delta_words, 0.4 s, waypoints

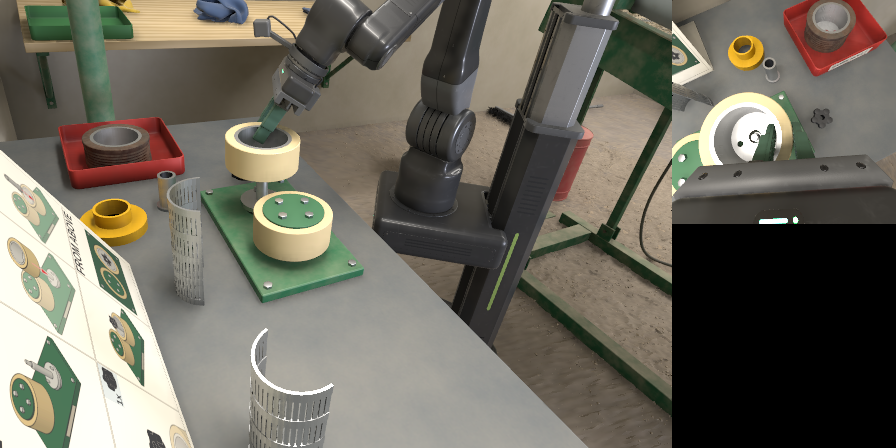R -88 356 791, -49 87 -7, -14 0 99, 23. Camera 494, 6 56 83, 99 -11 0

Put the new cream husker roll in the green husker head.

R down 29 away 1 tipaway 0 close 23
